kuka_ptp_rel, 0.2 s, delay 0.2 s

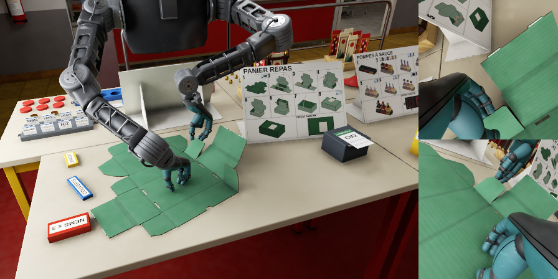R joints 58 22 -74 57 99 -81 -102, 534 -108 817, 2 -2 -100, -61 79 -3, 28, tips 15 25 124, 23 68 124, 6 69 124, -10 40 65. L joints 82 18 -111 109 -99 85 23, 358 17 872, 12 -35 -93, 32 -87 37, 25, tips 15 -24 124, 23 -64 124, 6 -65 124, -10 -40 66. Torso joints 398. Base. Camera 1353 -245 1474, -82 25 -51, 31 95 -3

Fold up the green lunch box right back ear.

R: PTP_REL {A1 -0.04, A2 -0.09, A3 -0.01, A4 -0.01, A5 0.00, A6 0.07, A7 0.05}
R: GRIP(13.4)
R: SET_thumb({thumb_x -0.2, thumb_y -7.1, thumb_z 2.9})
R: SET_index({index_x 0.1, index_y 1.5, index_z 0.9})
R: SET_ring({ring_x 0.0, ring_y 0.0, ring_z -1.3})
L: PTP_REL {A1 -0.82, A2 0.17, A3 -1.61, A4 -0.17, A5 -1.03, A6 0.08, A7 0.24}
L: GRIP(24.6)
L: SET_index({index_x -0.2, index_y -2.8, index_z 1.3})
L: SET_middle({middle_x -0.2, middle_y -2.5, middle_z 0.3})
